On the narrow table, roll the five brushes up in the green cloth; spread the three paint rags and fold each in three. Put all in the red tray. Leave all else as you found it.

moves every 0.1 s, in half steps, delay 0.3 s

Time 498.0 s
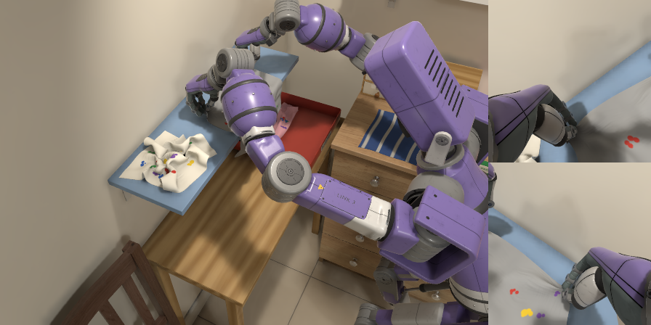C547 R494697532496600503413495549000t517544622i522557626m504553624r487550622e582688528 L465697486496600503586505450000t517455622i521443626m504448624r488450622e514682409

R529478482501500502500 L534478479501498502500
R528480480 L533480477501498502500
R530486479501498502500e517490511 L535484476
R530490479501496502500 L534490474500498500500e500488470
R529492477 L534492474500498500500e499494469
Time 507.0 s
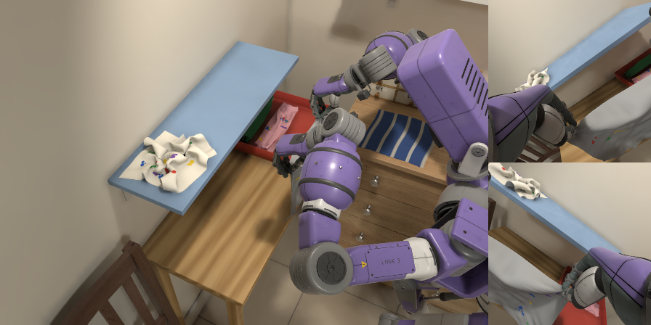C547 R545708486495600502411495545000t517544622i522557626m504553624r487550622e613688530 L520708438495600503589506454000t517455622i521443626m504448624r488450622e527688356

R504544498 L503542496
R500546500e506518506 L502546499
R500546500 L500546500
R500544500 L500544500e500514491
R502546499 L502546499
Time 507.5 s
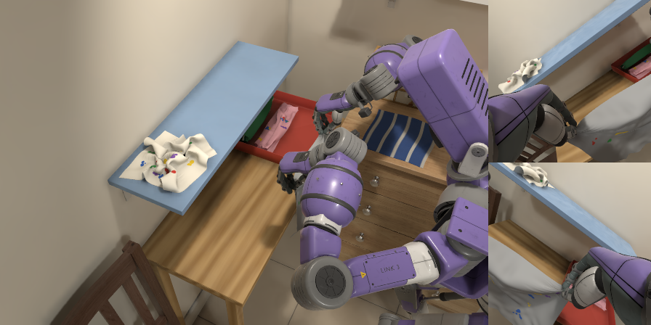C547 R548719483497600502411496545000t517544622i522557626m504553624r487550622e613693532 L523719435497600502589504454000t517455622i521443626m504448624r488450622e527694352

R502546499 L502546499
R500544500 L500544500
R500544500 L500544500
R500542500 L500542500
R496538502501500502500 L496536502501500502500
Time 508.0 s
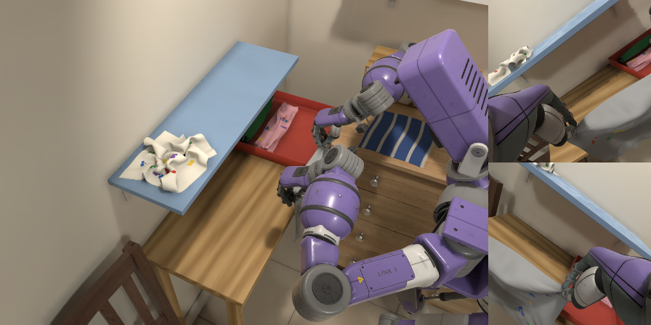C547 R548733483497600502411496545000t517544622i522557626m504553624r487550622e614699533 L523733435497600502589503454000t517455622i521443626m504448624r488450622e527699350

R493532504503500505500 L493532504503500505500
R491528505503500505500 L491530505503498505500
R489526506503500505500e503510501 L489528506503498505500
R486528508503500505500 L488528507503500505500
R486528508503500505500e503526501 L485528506503500505500
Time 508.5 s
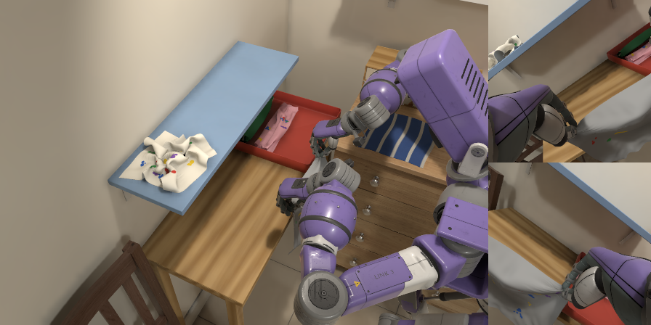C547 R547744484495600503411494545000t517544622i522557626m504553624r487550622e614706533 L522744436495600503589505454000t517455622i521443626m504448624r488450622e527705349

R482530510501500506500 L480528509503500505500
R478528510 L477530512503500505500
R475530513502500504500 L475530513
R473530513502500504500 L473530513502500504500
R471530514502500504500 L474530514
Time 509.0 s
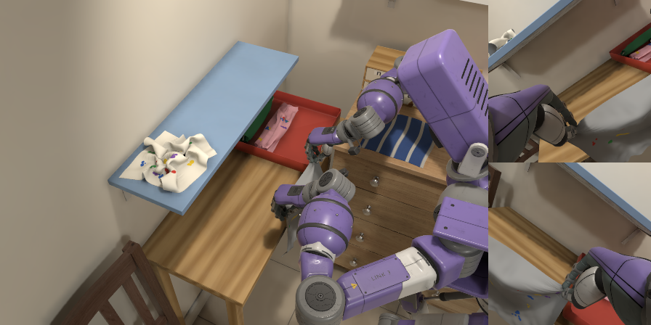C547 R543752486490599505411489545000t517544622i522557626m504553624r487550622e615712533 L518752438491599505589511455000t517455622i521443626m504448624r488450622e528710350

R471532514502500504500 L472530515502500504500
R469530515502500504500 L469530515502500504500
R470530516502500504500 L469530515502500504500
R470530516502500504500 L469530515502500504500
R470530516502500504500 L468530517502500504500
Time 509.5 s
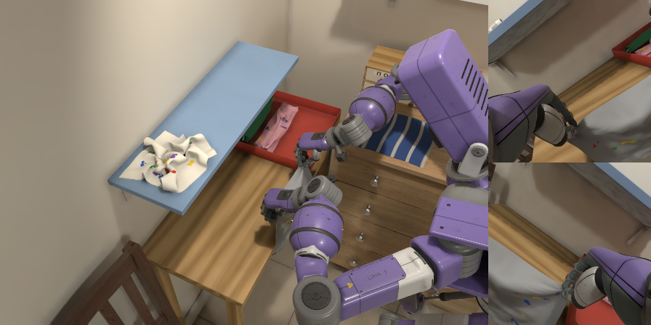C547 R535760489487599506412486545000t517544622i522557626m504553624r487550622e614717532 L511760442487599506588514455000t517455622i521443626m504448624r488450622e527715352

R467528515e490508494 L468530517
R466528516498500501500e486504492 L467528515
R465528519 L464528517500500500500
R467528518499500498500 L464528517499500498500
R466530516 L467530518
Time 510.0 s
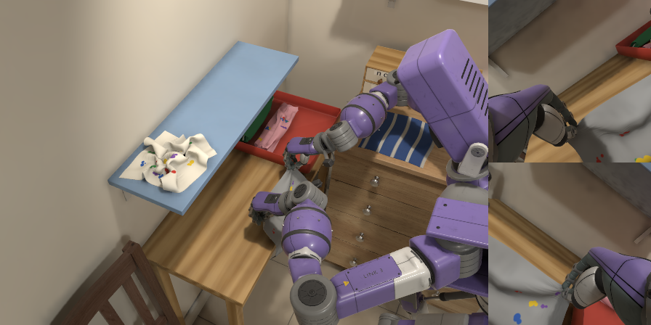C547 R528768494485599508412483545000t517544622i522557626m504553624r487550622e612721530 L503768446485599508588517455000t517455622i521443626m504448624r488450622e527719355

R464528517499500498500 L464528517499500498500e495504523
R462526518 L465526519
R463524520499500498500 L465522519499500498500
R462520518498500496500 L462520518500500496500
R460518519498500496500e474498482 L459518520500500496500
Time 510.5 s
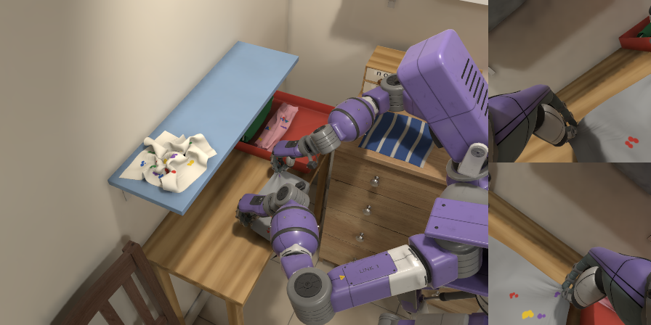C547 R518776498487599507412485545000t517544622i522557626m504553624r487550622e608723527 L493776450486599507588515455000t517455622i521443626m504448624r488450622e526722361

R459516520498500496500 L459516520498500496500
R460514522497500495500 L460514522497500495500
R460514522497500495500 L460512522497500495500
R460512519498500496500 L460512519498500496500
R466508516498500496500 L466510516498500496500
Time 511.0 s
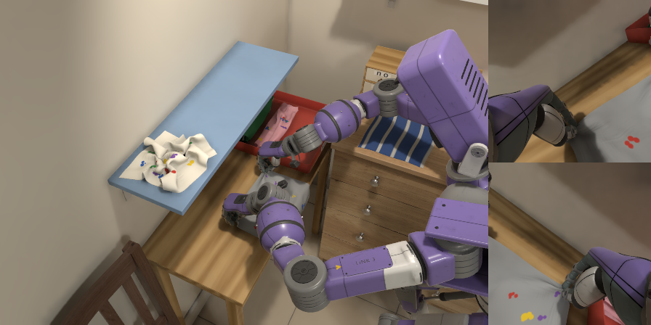C547 R506782504490599505411489545000t517544622i522557626m504553624r487550622e601724522 L481782456490599505588511455000t517455622i521443626m504448624r488450622e525724370

R469506515498502496500 L469506515498500496500e498494538
R472504515498502496500 L472504515498500496500
R472504515498500496500 L472506515498500496500
R473504513498500496500 L474504514498500496500
R473504513498500496500 L474502514498500496500
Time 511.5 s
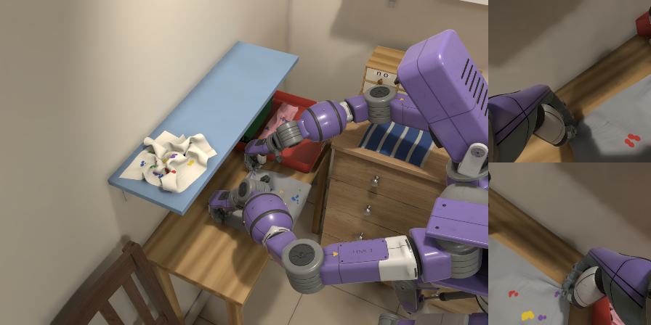C547 R496785509495600502411495546000t517544622i522557626m504553624r487550622e593725515 L472785461495600503589505454000t517455622i521443626m504448624r488450622e524724380

R474504514 L474504512498500496500
R477504512499500498500 L476504511
R486502508 L486502508499500498500
hold
R500500500502500499500
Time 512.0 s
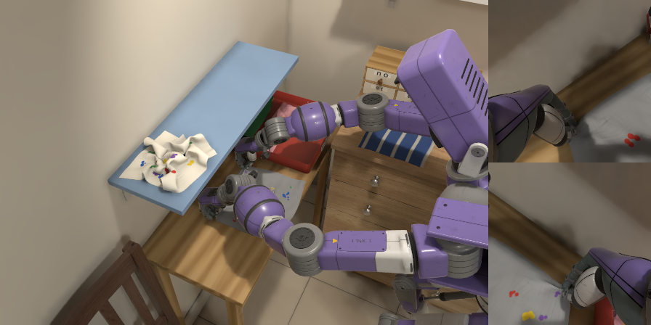C547 R489786513499600500411499546000t517544622i522557626m504553624r487550622e586725507 L464786465499600500589501454000t517455622i521443626m504448624r488450622e526724391

hold
hold
hold
hold
R496502502 L496502502
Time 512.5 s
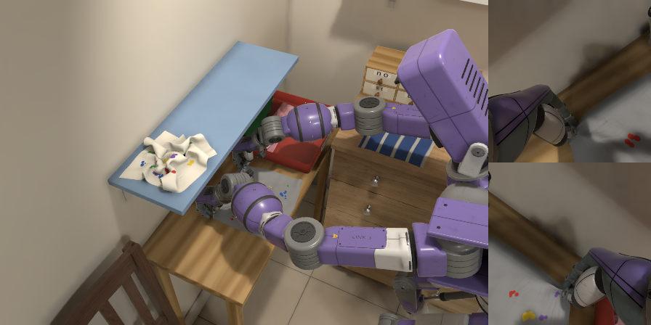C547 R487787514500600500411500546000t517544622i522557626m504553624r487550622e583725503 L463787466500600500589500454000t517455622i521443626m504448624r488450622e526724394

R495504503 L493506504
R495504503t500510496i498489496m500498499r500502500 L493504504t500490496i499511496m500502500r500498500
R495502503t498499500i499496499m500502501r500506500 L495502503t499501500i500504498m500497501r500494500
R495500503t498490502i499502500m500507501r500508500 L496500502t499510502i500498500m500493502r500492500
R495500503i500501500m500505501 L496500502i500499500m500495501
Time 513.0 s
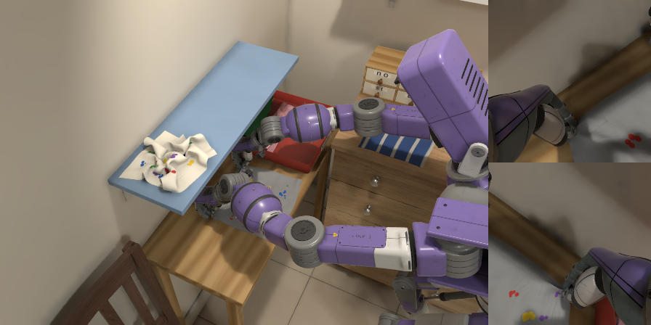C547 R487787514500600500411500546000t517544622i522557626m504553624r487550622e582725502 L462787467500600500589500454000t517455622i521443626m504448624r488450622e527724395

R495500503t499487502i500508500m500509501r500508500 L495500503t499513501i500492500m500492500r500491500
R495500503t500496501i500503500m500502501r500503500 L495500503t499504501i500497500m500498500r500497500
R495500503t500494500i500507500m500506500r500507500 L495498503t500506500i500493500m500494500r500493500
R495500503t500499500i500502500m500501500r500502500 L495498503t500502500i500498500m500497500r500497500
R495498503t500494500i500506500m500506500r500507500 L495498503t500507500i500493500m500492500r500492500
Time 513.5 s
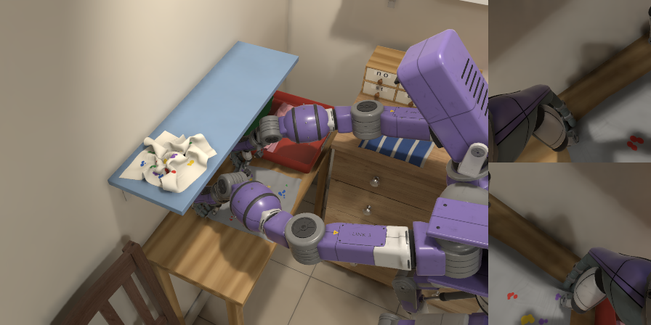C547 R485787515500600500411500546011t515534624i521559626m504560625r487560622e581725499 L461787467500600500589500454010t515466624i521441625m504441625r488440622e527724397

R496498502t500494500i500506500m500506500r500506500 L495498503t500506500
R496494502i500505500 L496494502
R496490502 L499490503
R498486501 L499486503
R501486502 L501486502
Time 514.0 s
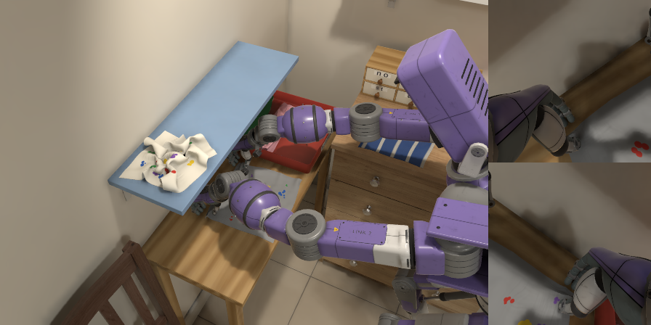C547 R484787516500600500411500546026t515526625i521568625m504567626r487568622e579724496 L459787468500600500589500454027t515474624i521432625m504432625r488431622e528724400

R502490504 L501490502
L500496500
hold
hold
hold
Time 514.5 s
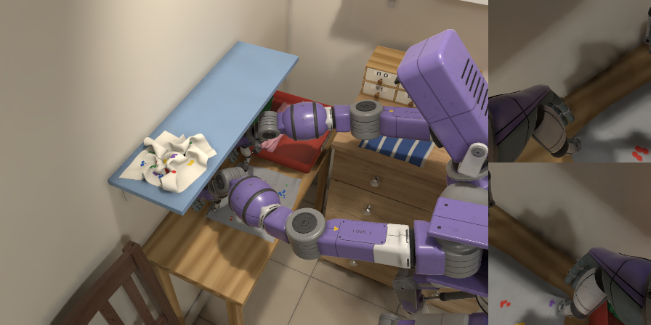C547 R484784516500600500411500546031t515524625i521570625m504570626r487570622e579723497 L459784469500600500589500454031t515476624i521431625m504430625r488430622e527723400

R500512496500498500500 L506512494500498500500
R500522491500496500500 L510522490500496500500
R501520493 L507520492
R499512498 L504512498
R500508500 L503508501
R502506499t500502500i500498500m500498500r500498500 L503506501t500498500i500502500m500502500r500502500
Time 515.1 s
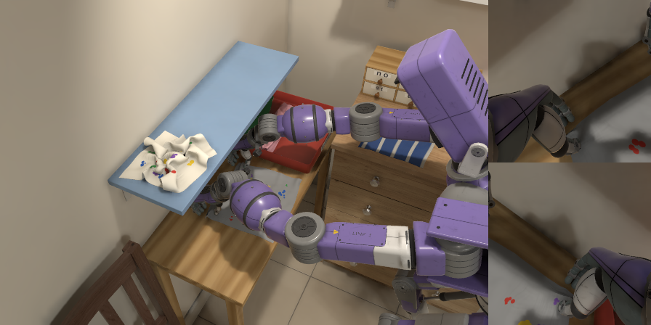C547 R484787515500600500410500544031t515524625i521570625m504570626r487570622e579724496 L460787467500600500590500456031t515476624i521431625m504430625r488430622e527724398

Rt501506499i500497499m500498499r500494500 L502506499t501494499i500503499r500506500
R502504499t500503500i500498500m500498500r500497500 L504506498t501498500i500502500r500502500
R504504498t500503500i500498500m500499500r500495500 Lt501498500i500501500r500505500
R504504500t501509498i500495499m500497499 L504504498t501492498i500504499m500502499
R504504500t500502500i500496500m500496500r500498500 L504504498t502485497i500509498m500505499r500504500
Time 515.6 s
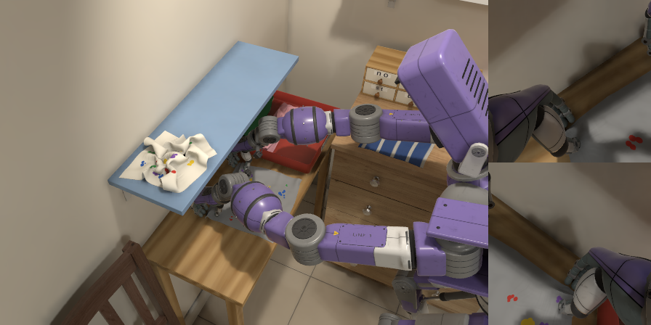C547 R484788515500600500410500544027t515526624i521568625m504568625r487568622e579725495 L461788467500600500590500456027t514474624i521432625m504432625r488432622e527725397

R504504498t500503499i500498500m500499500r500498500 L504504498t502480494i499512497m500506498
R504502498t501510497i499495499m500497499r500498500 L504502498m500506499r500502500
R504502498t502518494i499489497m500494498r500497500 L504502498t501491496i500507498m500505499r500503500
R504502498t502517494 L504500498t501492497m500504499r500504500
R504500498i500493498m500496499r500498500 L504500498i500507498m500503499
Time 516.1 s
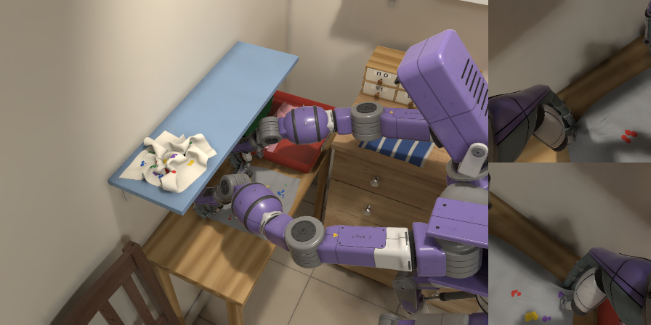C547 R485788515500600500410500544016t515534623i521564625m504565625r487563622e580725498 L462788467500600500590500456002t516457620i520442623m504438624r488438622e527725396

R504500498t501509497i500493498m500497500r500497500 L504500498t501491497i499508498m501503500r500503500
R504500500 L504502498t501490497m501503500e497492495
R504502498t501510496i500491497m500497499r500497500e502492508 L504502498t501490496i500509497m500503499r500502500
R504502498t501510496i500490497m500496499e501494506 L503502496t501489496i500510497m500504499r500502500
Li500511497r500502500
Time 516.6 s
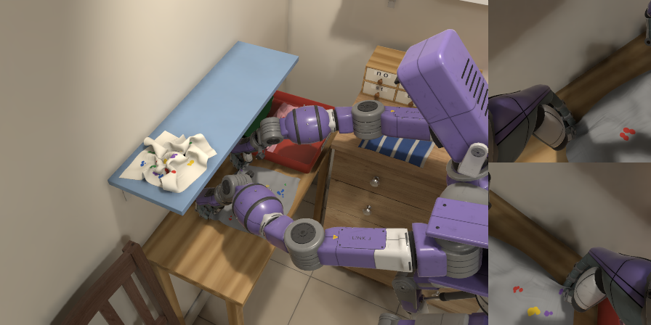C547 R486788514500600500410500544000t517545620i521559624m504559624r487559622e582726500 L463788466500600500590500456000t516457621i520442624m504442623r488443622e527725394

Rt501511496r500499500 Lt501488495
Ri499489496m500496499r500498500 Li499512496m500504499r500502500
Rt500512495 Lt501487495
Ri499488496 Lm500504499
Lt501486494r500501500
Li499513495m500504498r500501500
Rt501513495r500499500
